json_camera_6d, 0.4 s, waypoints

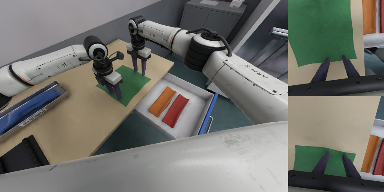R -28 -157 626, 0 56 83, 81 48 -33, 50. L -157 -9 527, 0 56 83, 81 48 -32, 50. Base. Head -10 56. Camera 1311, 0 -56 -83
{"right": {"position": [-0.028, -0.157, 0.626], "rotation": [0.583, -0.674, 0.454, 0.813, 0.482, -0.327], "gripper": 0.050}, "left": {"position": [-0.157, -0.009, 0.527], "rotation": [0.581, -0.673, 0.458, 0.814, 0.481, -0.325], "gripper": 0.050}, "base": [0.000, 0.000, 0.000], "head": [-0.176, 0.976]}

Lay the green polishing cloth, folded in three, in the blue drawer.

{"right": {"position": [-0.028, -0.148, 0.640], "rotation": [0.583, -0.674, 0.454, 0.812, 0.483, -0.327], "gripper": 0.050}, "left": {"position": [-0.157, 0.000, 0.541], "rotation": [0.581, -0.673, 0.458, 0.814, 0.482, -0.325], "gripper": 0.050}, "base": [0.000, 0.000, 0.000], "head": [-0.176, 0.974]}
